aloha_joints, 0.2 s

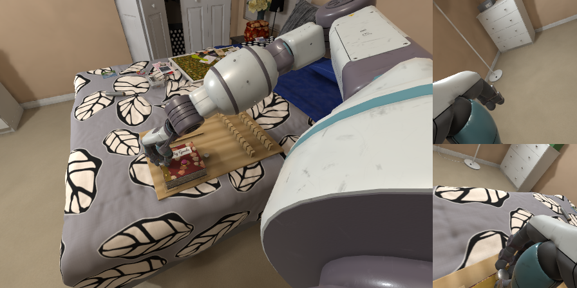R joints -30 101 37 130 40 -48 69, 589 -361 771, -2 -1 -100, 100 4 -2, 11, tips 22 41 152, 34 74 154, 9 71 154. L joints 91 44 -23 104 49 -104 27, 788 338 1074, 0 0 -100, -100 0 0, 119, tips 22 14 152, 30 -130 154, 6 -130 154. Torso joints 347. Base. Head -60 45. Camera 201 -71 1299, 35 -61 -71, -87 -50 0
[1.584, 0.768, -0.399, 1.823, 0.861, -1.814, 0.475, 1.00, 0.022, 0.014, 0.152, 0.030, -0.130, 0.154, 0.006, -0.130, 0.154, -0.525, 1.757, 0.653, 2.269, 0.693, -0.840, 1.210, 0.10, 0.022, 0.041, 0.152, 0.034, 0.074, 0.154, 0.009, 0.071, 0.154, 0.347, 0.000, 0.000, 0.000, -1.048, 0.784]

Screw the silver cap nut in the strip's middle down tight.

[1.587, 0.769, -0.402, 1.822, 0.863, -1.813, 0.477, 1.00, 0.022, 0.014, 0.152, 0.030, -0.130, 0.154, 0.006, -0.130, 0.154, -0.610, 1.842, 0.726, 2.311, 0.617, -1.110, 1.634, 0.00, 0.022, 0.052, 0.149, 0.033, 0.069, 0.153, 0.009, 0.067, 0.153, 0.346, 0.000, 0.000, 0.000, -1.046, 0.785]
